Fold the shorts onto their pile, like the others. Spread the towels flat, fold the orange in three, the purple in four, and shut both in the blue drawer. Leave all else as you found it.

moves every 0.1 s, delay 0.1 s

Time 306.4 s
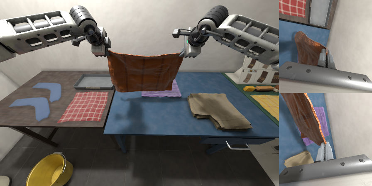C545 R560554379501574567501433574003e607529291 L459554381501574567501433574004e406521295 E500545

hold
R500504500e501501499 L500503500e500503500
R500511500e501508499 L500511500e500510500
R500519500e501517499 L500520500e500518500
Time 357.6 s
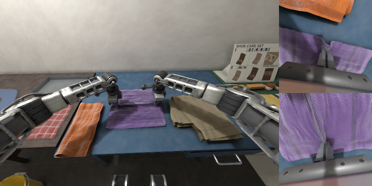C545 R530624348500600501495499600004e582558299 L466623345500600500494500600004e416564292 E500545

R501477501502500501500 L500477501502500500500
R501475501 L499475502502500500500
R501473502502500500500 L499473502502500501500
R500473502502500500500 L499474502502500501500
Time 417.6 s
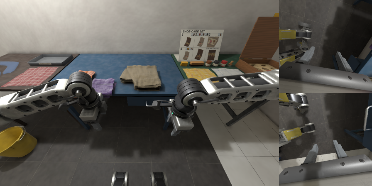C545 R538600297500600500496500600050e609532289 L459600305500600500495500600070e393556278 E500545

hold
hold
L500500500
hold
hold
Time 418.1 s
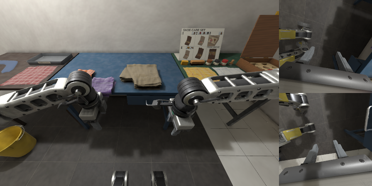C545 R538599297500600500496500600050e609532289 L459599305500600500495500600070e393555278 E500545

R500502503501500500500 L496500502501500500500
R499504507503500500500 L490500505503500500500
R498507513505500500500 L482500509506500500500
R497510518507500500500 L476500513508500500503
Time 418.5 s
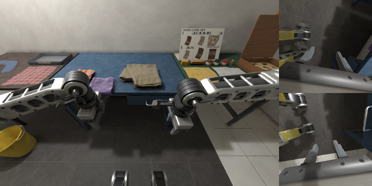C545 R538601300500600504496496600050e608532290 L455599307500600505495495600070e390554274 E500545

R497513522508501500500 L470500516510501500500
R497514525509501500500 L466499518512501500500
R497515526510500500500 L464499519512501500500
R497514527511500501497 L464499520512500501500
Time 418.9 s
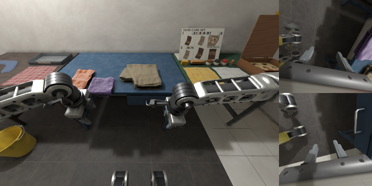C545 R537606309501599515496485599050e606535291 L443599313501598519496481598073e383550266 E500545

R497515527511501501500 L464499520512500501500
R496515526510501500500 L464498520512501500503
R496514526510501500500 L463498519512501500500
R496514527510500500500e492507505 L463498519513500500503
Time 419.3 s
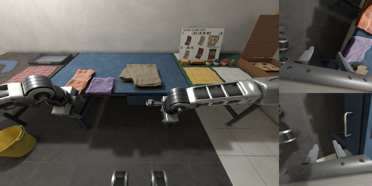C545 R535613320500595530497470595047e604539293 L427598322500593536498464593076e377543253 E500545

R497515526510500500500e492506505 L464498519513500500500
R497514526511500501500 L464498519512501501500
R497514526511501501500 L464498519512501501500
R497514526510501500497 L464498519512500500500
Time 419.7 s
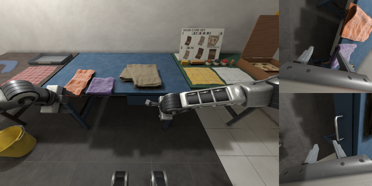C545 R534619332500590544498456590047e600543295 L411598330500585552499448585077e374536243 E500545

R497514527510501500497 L464498519512500500500
R497513526510500501500 L464498519512500500503
R497512523509500501500 L467498517511500501500
R497511521508500500500 L471497515510500501500
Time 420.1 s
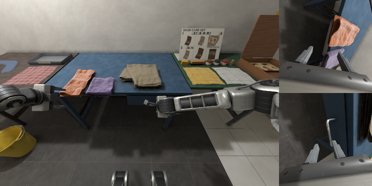C545 R532626344500581558499442581044e595550296 L394597339500573568499432573080e373532237 E500545

R498509517507500500500 L478498511508500500500
R498506511505500501500 L484499508506500500500
R499503506 L491499504
hold
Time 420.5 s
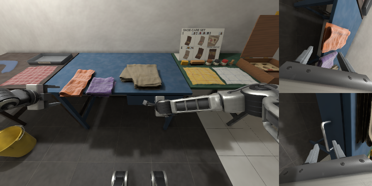C545 R531629350499577564500436577044e593553296 L387596343500567574500426567080e373532237 E500545

hold
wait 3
L501499501
hold
L500500501
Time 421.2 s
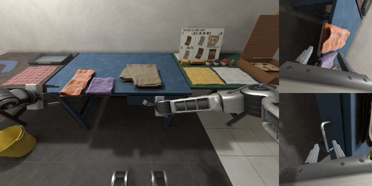C545 R531629350499577564500436577044e593553296 L387596343499567574500426567080e373532237 E500545

hold
hold
R500502502
R500505504
R500508506
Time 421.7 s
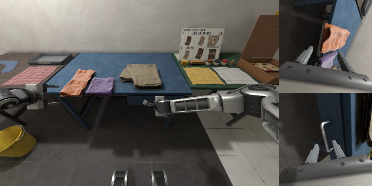C545 R532630351499577564500436577044e593553296 L387596343499567574500426567080e373532237 E500545

R500510507500500500496
R500513510
R499515511
R499515511
